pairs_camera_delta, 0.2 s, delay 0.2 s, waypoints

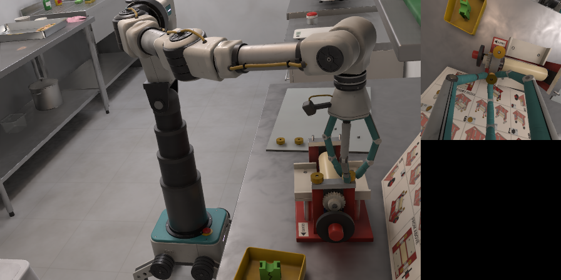R 293 73 977, 13 88 46, 40 -47 79, 21, tips 0 -15 199, 15 9 199, -16 8 199. Base. Camera 727, -13 -88 -46

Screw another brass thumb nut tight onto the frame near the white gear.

position x=+0 y=-1 z=+0 rotation rx=+7.6 ry=+52.5 rz=+27.5 grip=-14 thumb thumb_x=+0 thumb_y=+15 thumb_z=-5 index index_x=-18 index_y=-10 index_z=-7 middle middle_x=+19 middle_y=-12 middle_z=-8 | base forward=+0 left=+1 turn_left=+0.0
